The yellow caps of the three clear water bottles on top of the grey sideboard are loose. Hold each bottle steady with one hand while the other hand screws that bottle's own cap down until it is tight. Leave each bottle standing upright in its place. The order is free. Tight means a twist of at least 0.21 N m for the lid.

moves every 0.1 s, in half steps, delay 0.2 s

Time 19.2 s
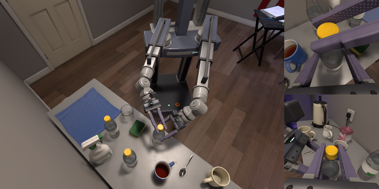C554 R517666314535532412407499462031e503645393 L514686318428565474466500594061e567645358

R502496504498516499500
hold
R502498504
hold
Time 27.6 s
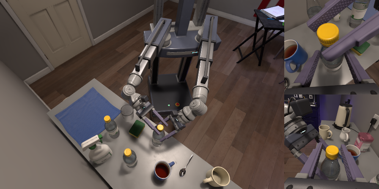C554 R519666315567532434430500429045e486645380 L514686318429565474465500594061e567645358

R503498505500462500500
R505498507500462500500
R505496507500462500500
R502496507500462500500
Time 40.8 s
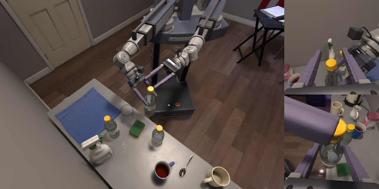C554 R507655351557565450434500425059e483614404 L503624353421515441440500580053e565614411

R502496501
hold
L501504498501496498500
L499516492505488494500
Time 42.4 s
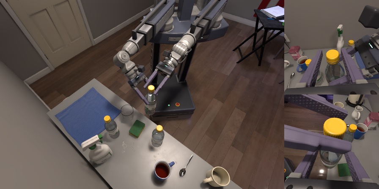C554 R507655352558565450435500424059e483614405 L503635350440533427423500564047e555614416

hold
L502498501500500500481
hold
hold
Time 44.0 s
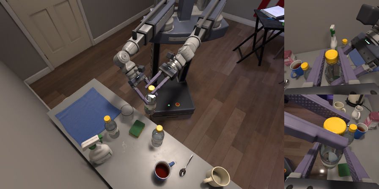C554 R507655352558565450435500424059e483614405 L502635350427533441437500578031e560614411

L499496507499542502500
L499496507499542502500
L499498507500542500500
L502498507500542500500
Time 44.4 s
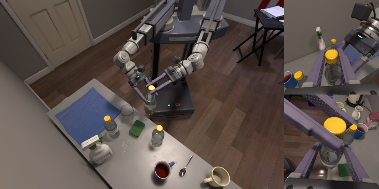C554 R507655352558564450434501424059e483614405 L502635352412533465463500593031e567614398

L502498507500542500500
L502498507502540501500
L504498508502540501500
L504498508500540500500
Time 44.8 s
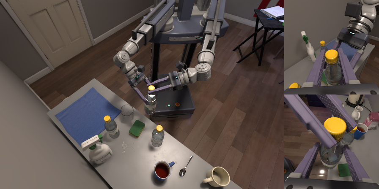C554 R507655352558564450434501425059e483614405 L501635353406533493493500600031e569614383

L504498508500542500500
L504498508502542501500
L505498507502542501500
L505498507502540501500
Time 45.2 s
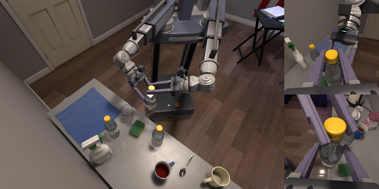C554 R507655352558564450434501424059e483614405 L501635354408533520522501598031e568614367

L505498507503540500500
L507498508501542498500
L507498508500542500500
L508498506501542498500
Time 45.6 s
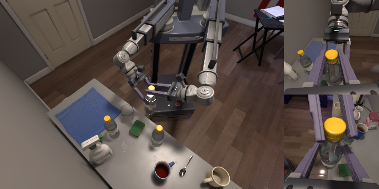C554 R507655352558564450434501424059e483614405 L502635355418533546549500587031e563614352

L506496505501530498505
hold
hold
hold
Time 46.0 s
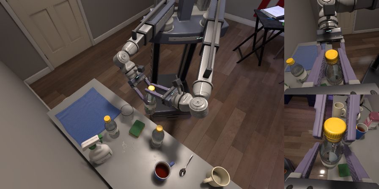C554 R507655351558564450435501424059e483614405 L502635356431533565569501572031e555614339

hold
hold
L504498501501500498515
hold
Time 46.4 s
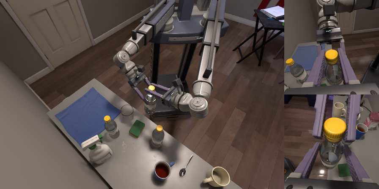C554 R507655352558564450435501424059e483614405 L502635356431533565569501573031e555614339

hold
hold
L500496500500496500500
L498496499500480500500
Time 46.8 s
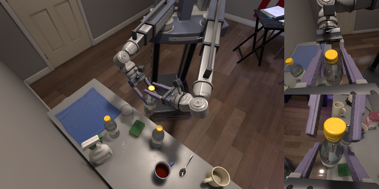C554 R507655351558565450435500424059e483614405 L503635356432533565569500572046e555614339

L498496499500466500500
L500496500500460500500
L500496497500458500500
L498498496500458500500
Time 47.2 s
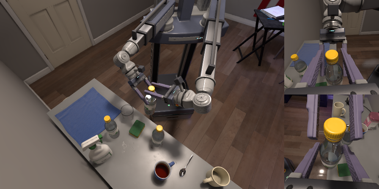C554 R507655351558565450435500424059e483614405 L502635356424533556560500580046e559614344

L499498494499458502500
L501498496499458502500
L502498497500458500500
L501498496500458500500
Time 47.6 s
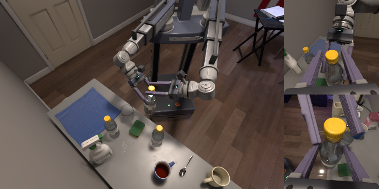C554 R507655351558565450435500424059e483614405 L501635355411533532533500594046e566614359

L501496496499458502500
L501496496499458502500
L502498497500458500500
L502498497500458500500
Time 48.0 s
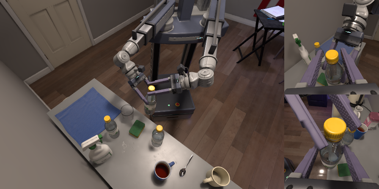C554 R507655351558565450435500424059e483614405 L501635353405533500500500600046e569614374

L504498495500458500500
L504498495500458500500
L504498495500458500500
L502498497500458500500
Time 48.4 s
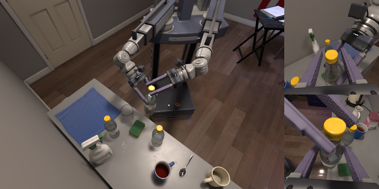C554 R507655352558565450435500424059e483614405 L502635352410533473471500596046e569614390

L505498497500458500500
L507498495498458499500
L507498495498460499500
L505496497499464502500
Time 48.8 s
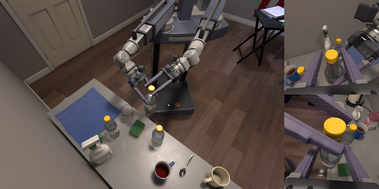C554 R507655352558565450435500424059e483614405 L502635351422533447444499583046e564614404

L506496499499466502500
L506496499499474502500
hold
L503498500
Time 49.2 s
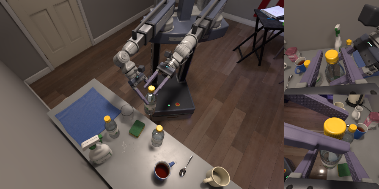C554 R507655352558565450435500424059e483614405 L503635350436533431427500568046e557614414

L503500500500500500482
hold
L502498501
hold
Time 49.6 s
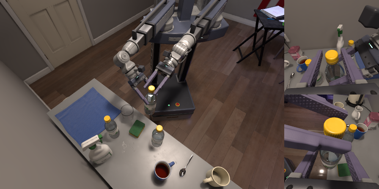C554 R507655352558565450435500424059e483614405 L503635350440533427423500564046e555614416

hold
L502498501500500500494
hold
hold
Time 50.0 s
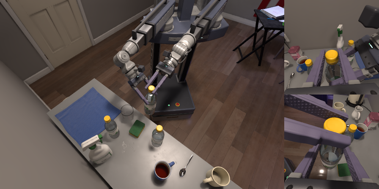C554 R507655352558564450435500424059e483614405 L503635350440533427423500564031e555614416

hold
L502498501500508500500
L500500503500520500500
L500500503500530500500
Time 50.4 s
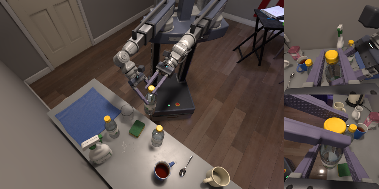C554 R507655352558564450435500424059e483614405 L503635350439533428423500564031e555614416

L499498504500536500500
L498498506500540500500
L498498506500542500500
L499498507500542500500
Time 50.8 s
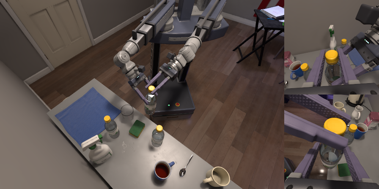C554 R507655352558565450435500424059e483614405 L502635350427533440436500577031e561614410

L499496507502542501500
L499498507502540501500
L501498508500540500500
L502498507500542500500
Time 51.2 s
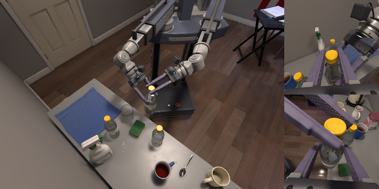C554 R507655352558564450434501424059e483614405 L502635352411533467466500594031e567614397

L502498507502542501500
L502498507502540501500
L504498508500540500500
L504498508500542500500
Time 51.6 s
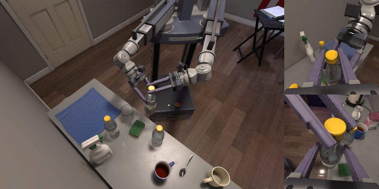C554 R507655352558564450434501424059e483614405 L501635353406533495494500600031e569614382

L504498508500542500500
L504498508500542500500
L505498507502540501500
L505498507503540500500
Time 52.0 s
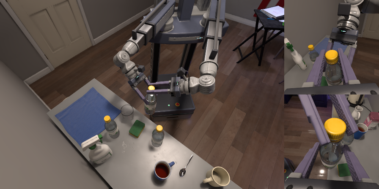C554 R507655352558564450435501424059e483614405 L501635354408533523524501597031e568614366

L507498508503540500500
L507498508500542500500
L507498508500542500500
L506498505501538498500
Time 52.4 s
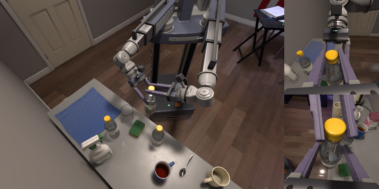C554 R507655352558564450435501424059e483614405 L502635355419533548551500586031e562614351

L505496504501524498500
hold
L505496504
hold
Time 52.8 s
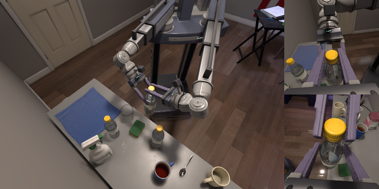C554 R507655351558564450435501424059e483614405 L502635356431533565569501573031e555614339

hold
L504498501501502498515
hold
hold
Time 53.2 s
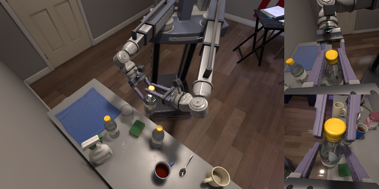C554 R507655352558564450435500424059e483614405 L502635356431533565569501573031e555614339

hold
hold
hold
L500496500500490500500
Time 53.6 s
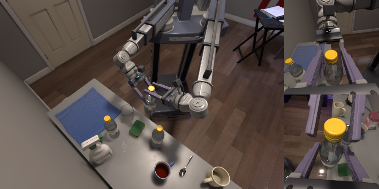C554 R507655351558565450435500424059e483614405 L503635356432533566569500572046e554614339

L498496499500474500500
L498496499500462500500
L498496499500458500500
L500496497499458502500
